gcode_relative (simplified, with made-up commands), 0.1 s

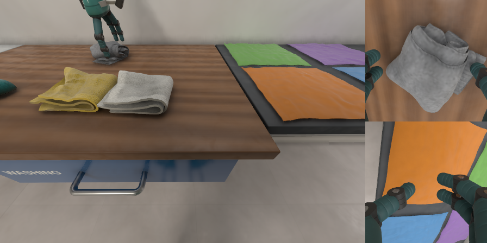R 394 -319 931, 42 4 -91, 85 33 40, 27, tips 0 -22 145, 12 22 147, -12 21 147. L 719 255 843, 16 0 -99, -99 2 -16, 113, tips 0 66 145, 12 -64 147, -12 -64 146. Base. Head 0 45. Camera 185 0 978, 71 0 -71, 0 -100 0

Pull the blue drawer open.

T1 G91 G1 X0.0 Y0.0 Z0.0 A0.0 B0.0 C0.0 S26.4
T2 G91 G1 X0.1 Y1.0 Z-1.9 A0.0 B-0.5 C0.0 S97.7
T2 M100 (thumb) 0.0 -10.0 0.0
T2 M100 (index) 0.0 8.0 0.0
T2 M100 (middle) 0.0 8.0 0.0
